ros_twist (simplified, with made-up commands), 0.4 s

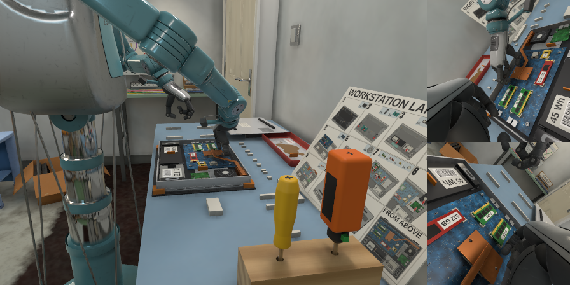R 444 -14 22, 8 2 -100, -3 100 2, 32, tips 15 14 108, 16 79 109, 6 44 74. L 316 131 109, -1 0 -100, -90 44 1, 17, tips 17 -24 106, 17 -69 108, 6 -43 75. Base. Camera 261 -908 348, 16 94 -30, 99 -17 0

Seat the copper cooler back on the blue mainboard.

right_twist: {linear: {x: -0.009, y: 0.002, z: 0.027}, angular: {x: 0.00, y: 0.02, z: 0.00}}
right_gripper: {position: 0.019}
right_thumb: {thumb_x: 0.005, thumb_y: 0.028, thumb_z: -0.003}
right_index: {index_x: 0.005, index_y: -0.028, index_z: -0.004}
right_middle: {middle_x: 0.000, middle_y: 0.000, middle_z: 0.000}
left_twist: {linear: {x: 0.000, y: 0.000, z: 0.000}, angular: {x: 0.00, y: 0.00, z: 0.00}}
left_gripper: {position: 0.017}
left_thumb: {thumb_x: 0.000, thumb_y: 0.000, thumb_z: 0.000}
left_index: {index_x: 0.000, index_y: 0.000, index_z: 0.000}
left_middle: {middle_x: 0.000, middle_y: 0.000, middle_z: 0.000}
cmd_vel: {linear: {x: 0.000, y: 0.000}, angular: {z: 0.000}}
